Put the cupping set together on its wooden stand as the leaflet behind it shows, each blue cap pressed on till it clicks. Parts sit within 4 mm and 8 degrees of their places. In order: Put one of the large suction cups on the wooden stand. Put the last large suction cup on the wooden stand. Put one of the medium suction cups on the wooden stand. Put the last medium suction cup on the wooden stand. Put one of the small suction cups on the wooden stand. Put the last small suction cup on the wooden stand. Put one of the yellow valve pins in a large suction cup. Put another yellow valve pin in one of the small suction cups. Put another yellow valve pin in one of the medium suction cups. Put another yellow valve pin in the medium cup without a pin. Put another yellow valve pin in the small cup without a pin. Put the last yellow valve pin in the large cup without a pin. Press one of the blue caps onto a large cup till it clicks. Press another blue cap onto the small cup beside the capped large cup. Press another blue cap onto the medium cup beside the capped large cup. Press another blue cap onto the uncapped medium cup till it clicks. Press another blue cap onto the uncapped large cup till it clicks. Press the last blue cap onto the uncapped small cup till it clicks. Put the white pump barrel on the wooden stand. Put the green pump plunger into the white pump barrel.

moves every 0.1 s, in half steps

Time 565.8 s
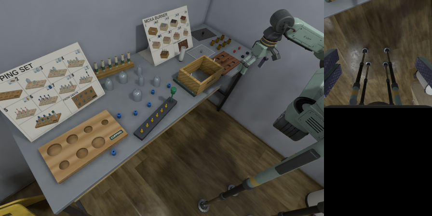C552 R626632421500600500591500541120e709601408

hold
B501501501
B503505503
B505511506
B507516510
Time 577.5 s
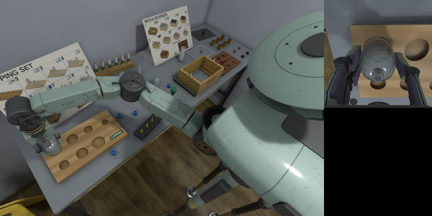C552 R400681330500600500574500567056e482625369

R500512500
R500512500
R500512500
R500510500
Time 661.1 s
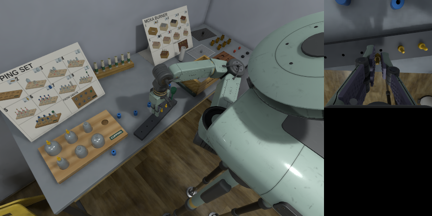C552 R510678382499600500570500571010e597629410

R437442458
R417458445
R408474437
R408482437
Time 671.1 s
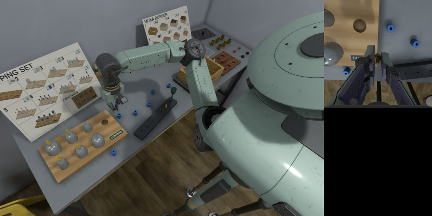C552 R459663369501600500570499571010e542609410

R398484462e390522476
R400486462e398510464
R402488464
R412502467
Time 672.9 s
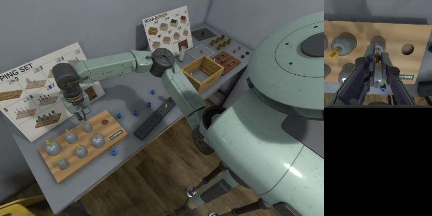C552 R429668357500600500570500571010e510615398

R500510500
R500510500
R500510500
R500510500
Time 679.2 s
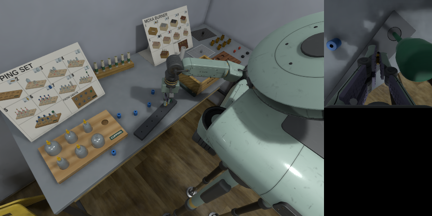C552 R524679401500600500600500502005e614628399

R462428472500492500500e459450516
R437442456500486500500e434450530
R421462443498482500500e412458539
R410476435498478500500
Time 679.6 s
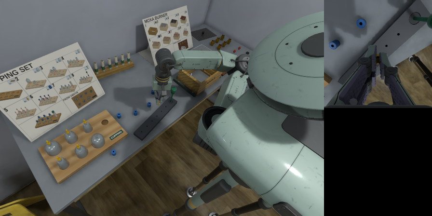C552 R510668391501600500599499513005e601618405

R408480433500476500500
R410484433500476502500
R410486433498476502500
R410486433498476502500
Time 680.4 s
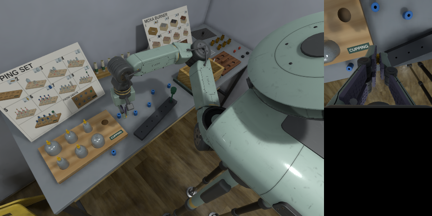C552 R471661362501600500588500548005e549611412

R410484433500476500500
R408484431500478502500
R410486435500480504500
R419500443500482502500
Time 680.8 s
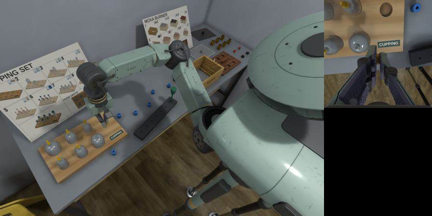C552 R452658348501600500579499562005e525609404

R431514450500486502500
R454526469
R479530487
R494524500
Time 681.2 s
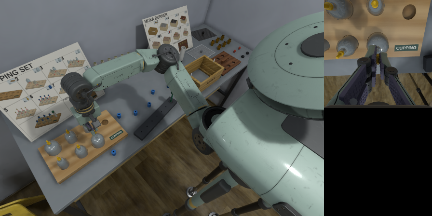C552 R444663342500600500576500565005e513611399

R500516502
R500508500
R500502500500498500500
hold
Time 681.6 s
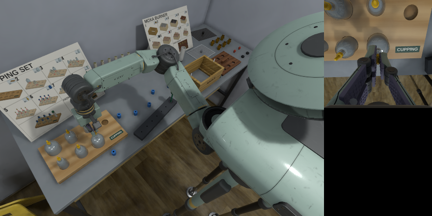C552 R444664342500600500575500566005e513612399

hold
R500502500
R500506500
R500510500
R500510500
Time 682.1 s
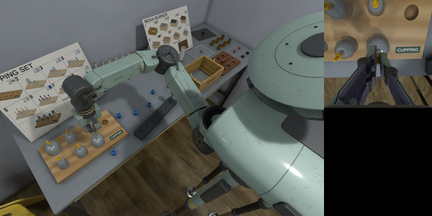C552 R444666342500600500575500566005e513612399

R500510500
R500510500
R500512500
R500512500
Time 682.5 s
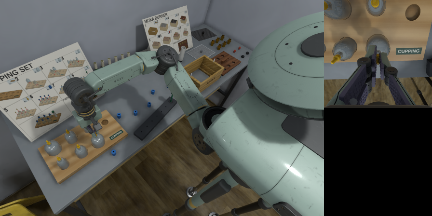C552 R444668342500600500575500566005e513614400

R500510500
hold
hold
hold
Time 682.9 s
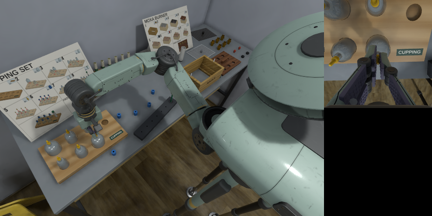C552 R444669342500600500575500566005e513614400

R500500500500500500510
R500500500500500500509
hold
hold
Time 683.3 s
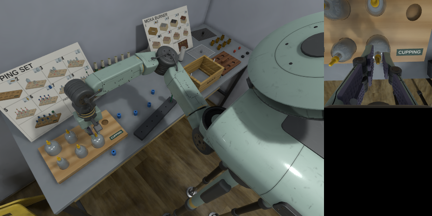C552 R444669342500600500575500566015e513614400

R500490500
R500472500
R504460494500500500518
R509462485500498500500
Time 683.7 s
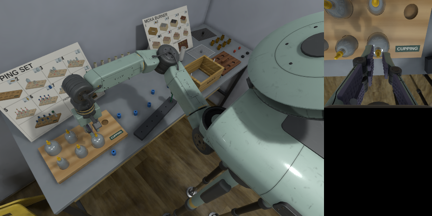C552 R444663341500600500575500566016e513612399

R518486471500492500500
R529524454500488500500
R541554446500484500500
R549572447500482498500
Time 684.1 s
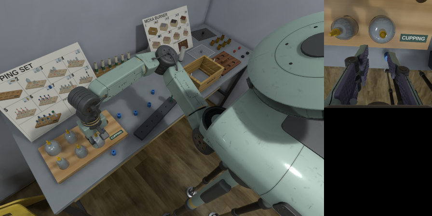C552 R451669331500600500568500573033e512612398

R554574463500482500500
R555568489500484500500
R547554507498490500500
R531538512498494500500
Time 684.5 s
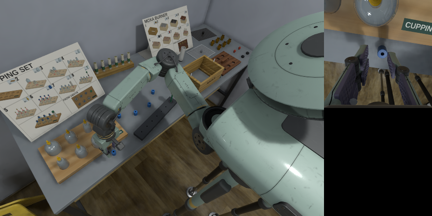C552 R462683329499600500561500579033e514618402

R517522509
R506508504
hold
hold
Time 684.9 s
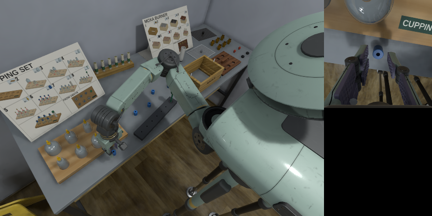C552 R463685330499600500560500580033e516620404

R500516500
R502532500
R502536500
R500528500
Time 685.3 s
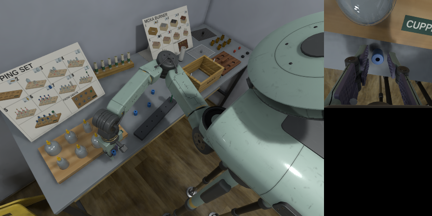C552 R464691330500600500560500580033e515622404

R500516500
hold
hold
hold
R500500500500500500484
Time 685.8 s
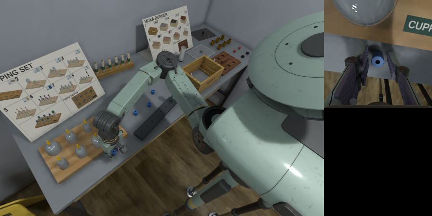C552 R464692330500600500560500580033e515623404

hold
hold
hold
hold
hold
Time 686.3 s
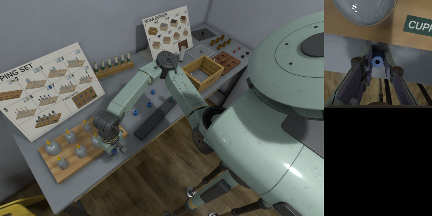C552 R464692330500600500560500580019e515623404

R500488500500500500497
R498468498
R487446483
R472430460
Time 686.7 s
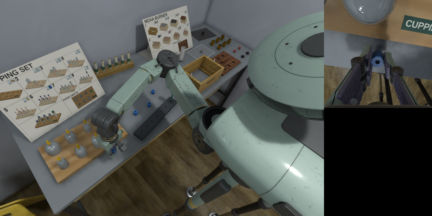C552 R463686329499600500561500580019e515620403

R453422447
R435428448
R420438463
R407446481
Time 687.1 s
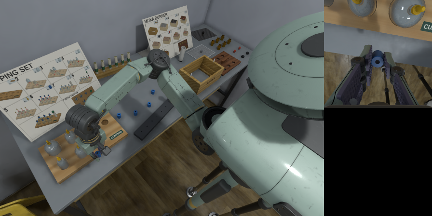C552 R449670319500600500560500580019e503614391

R402450500
R401452514
R397452524
R398456530
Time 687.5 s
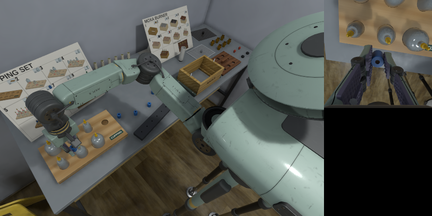C552 R428659321501600500560500580019e494612381

R400464534
R398472536
R408494533
R425524526
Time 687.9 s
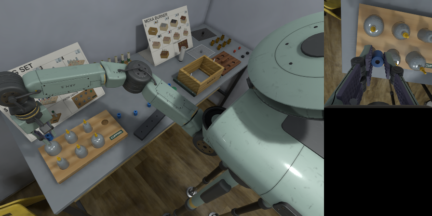C552 R407653327501600499560500580019e485612368

R451542519
R475544509
R490536505
R498522502
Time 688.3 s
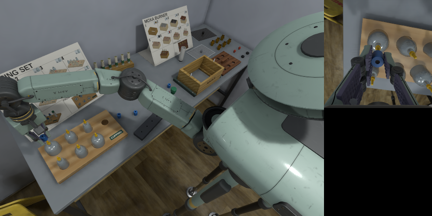C552 R400662330500600500560500580019e482617365

R500510502
hold
hold
R500502500
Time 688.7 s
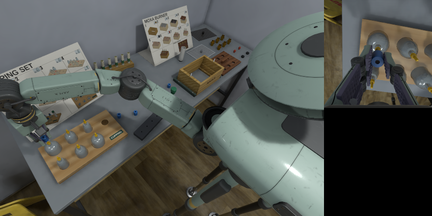C552 R400663330500600500560500580019e482618365

hold
hold
hold
R500512502500500500490
R500526502
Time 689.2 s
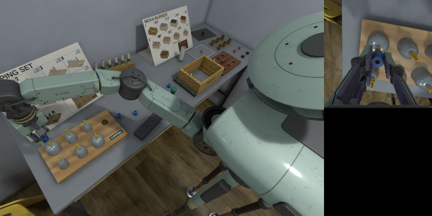C552 R400664330500600500560500580019e482618366

R500536502
R500538500
R500532500
R500524500
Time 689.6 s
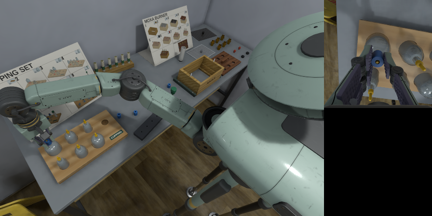C552 R400671330500600500560500580019e482622368

R500512500
hold
hold
R500508500
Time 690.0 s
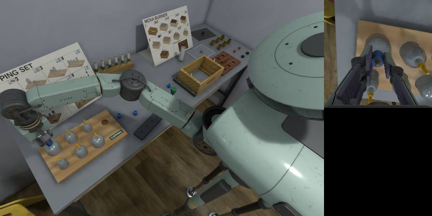C552 R400673330500600500560500580019e482622368

R500514500
R500518500
R500522502500500498500
R500524502
hold
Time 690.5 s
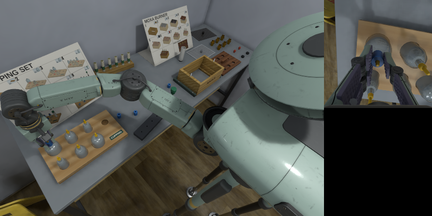C552 R400673330499600500560501580019e482623368

hold
R500526500
R500528500
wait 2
R500514500
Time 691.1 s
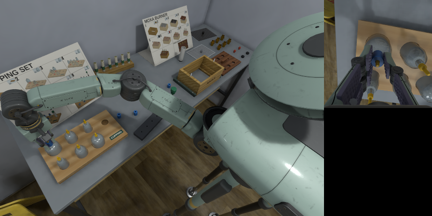C552 R400674330499600500560501580019e482623368

R500504500500500498510
R500502500500500498509
hold
R500498500
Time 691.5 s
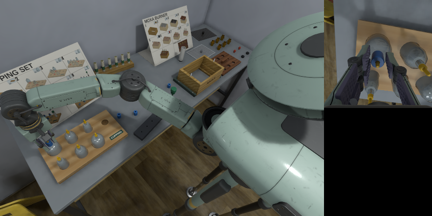C552 R400674330500600500560500580028e482623368

R500494500
R500480500
R500460500
R504432504
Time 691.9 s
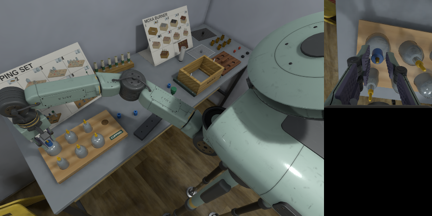C552 R400669330500600500561500580028e482621367

R515416509500502500505
R534424526
R553448545500504500500
R570476562
